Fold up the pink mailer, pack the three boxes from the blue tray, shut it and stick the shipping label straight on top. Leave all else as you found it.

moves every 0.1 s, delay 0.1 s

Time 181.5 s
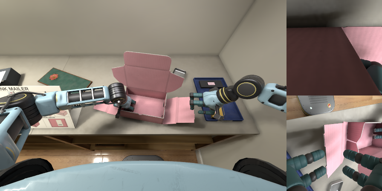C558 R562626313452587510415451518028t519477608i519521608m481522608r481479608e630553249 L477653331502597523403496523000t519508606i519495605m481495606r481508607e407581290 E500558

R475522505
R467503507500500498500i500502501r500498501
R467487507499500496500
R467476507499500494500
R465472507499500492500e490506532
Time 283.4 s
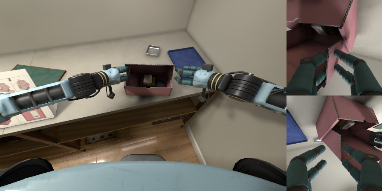C558 R546592339445546569418482446035t519474631i519525631m481525631r481474631e630552248 L483601349551547572414535538000t519506631i519490632m481490632r481507630e387569273 E500558

R507477495522473475500
R505477495523472474500
R503476494523472474500
R498476493523472474500
R490476490522472474500
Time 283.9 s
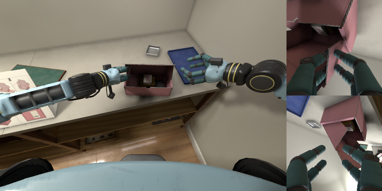C558 R548581337436548560451534420035t519474631i519525631m481525631r481474631e631549244 L483601349551547572414535538000t519506631i519490632m481490632r481507630e387569273 E500558

R485477489522472474500
R483477488523472474500
R485481490519477479500
R491489494511486488500
hold
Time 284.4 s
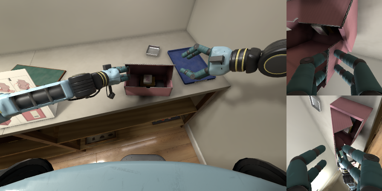C558 R542573333433555550499567426035t519474631i519525631m481525631r481474631e630549248 L483601349551547572414535538000t519506631i519490632m481490632r481507630e387569273 E500558

R499499499501499499500
hold
hold
hold
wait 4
R483503496501498504500t500505500i500495500m500495500r500505500
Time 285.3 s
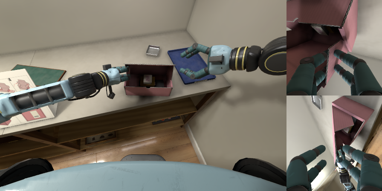C558 R542573333433555550500568426035t519474631i519525631m481525631r481474631e630549249 L483601349551547572414535538000t519506631i519490632m481490632r481507630e387569273 E500558

R466506494501497507500
R454507496t500505500i500495500m500495500r500505500
R451505501500501501500t500504499i500495499m500495499r500505499
R450504503500504497500t500501500i500499500m500499500r500501500e480515556
R450502504501505495500r500501500
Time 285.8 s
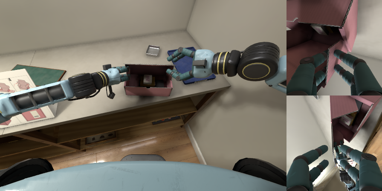C558 R524575332431552550498567426022t519481631i519519631m481519631r481481631e626555265 L483601349551548572414535538000t519506631i519490632m481490632r481507630e387569273 E500558

R454500503501505496500
R457500502
R461500502
R465500501
R476500500
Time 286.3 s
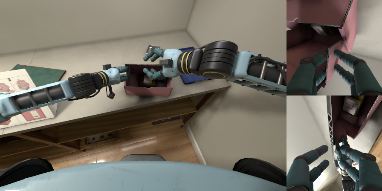C558 R506576334435554553497568427023t519480631i519519631m481520631r481481631e613560285 L483601348551548572414535538000t519506631i519490632m481490632r481507630e387569273 E500558

hold
hold
hold
hold
hold
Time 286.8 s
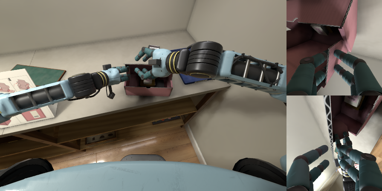C558 R502576334435554553497568427023t519480631i519519631m481520631r481481631e611561288 L483601348551548572414535538000t519506631i519490632m481490632r481507630e387569273 E500558

Rt500505500i500495500m500495500r500505500
hold
Rt500506500i500495500m500495500
Rt500506500i500495500m500495500r500505500
Rt500505500i500495500m500495500r500505500
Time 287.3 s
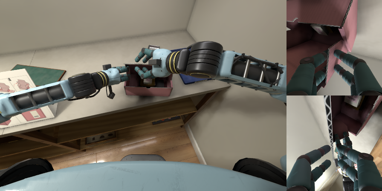C558 R502576334435554553497568427011t519487631i519514631m481514631r481486631e611561288 L483601348551547571414535538000t519506631i519490632m481490632r481507630e387569273 E500558

Rt500506500i500495500m500495500
Rt500501500i500495500m500495500r500505500
Ri500495500m500495500r500505500
Ri500495500m500495500r500505500
Rt500502500i500499500m500499500r500501500
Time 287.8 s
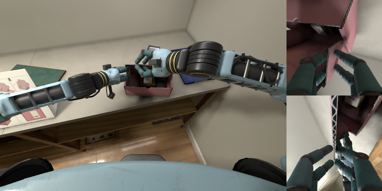C559 R502576334435554553497568427002t519489631i519507631m481507631r481493631e611561288 L483601348551547571414535538000t519506631i519490632m481490632r481507630e387569273 E500558

Rt500511495i500486493m500486493r500513493
Rt500520489i500474482m500473482r500526483
Rt500525484i500466473m500466473r500533474
Rt500523486i500467475m500468475r500532476
Rt500523486r500532476
Ri500467475
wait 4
R501501498504498501500
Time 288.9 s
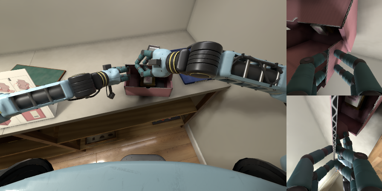C559 R502576334435554553497568427000t519493630i519505630m481505630r481495630e611561287 L483601348551547571414535538000t519506631i519490632m481489632r481506630e387569273 E500558

R502505495510495503500
R503508493516492505500
R503510492518490507500
R503511491519489507500 Lr500499500
R503512491519489507500
